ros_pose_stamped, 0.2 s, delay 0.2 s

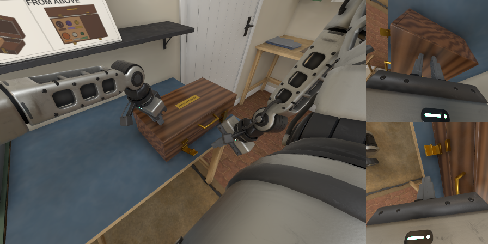R 260 -342 74, 50 19 -84, 86 1 51, 0. L 441 -218 142, 8 -31 -95, 97 23 0, 19. Base. Head -40 45. Camera 99 -50 499, 54 -46 -70, -64 -77 0
right_pose: {position: {x: 0.2604, y: -0.3418, z: 0.0742}, orientation: {x: 0.658, y: 0.699, z: 0.252, w: 0.123}}
right_gripper: {position: 0.0000}
left_pose: {position: {x: 0.4412, y: -0.2176, z: 0.1424}, orientation: {x: 0.611, y: 0.775, z: -0.100, w: 0.127}}
left_gripper: {position: 0.0195}
base: {forward: 0.0000, left: 0.0000, turn_left: 0.000}
head: {pan: -0.698, tilt: 0.786}

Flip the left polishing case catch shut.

right_pose: {position: {x: 0.2667, y: -0.2891, z: 0.0502}, orientation: {x: 0.649, y: 0.701, z: 0.274, w: 0.108}}
right_gripper: {position: 0.0004}
left_pose: {position: {x: 0.4411, y: -0.2195, z: 0.1235}, orientation: {x: 0.613, y: 0.774, z: -0.099, w: 0.123}}
left_gripper: {position: 0.0197}
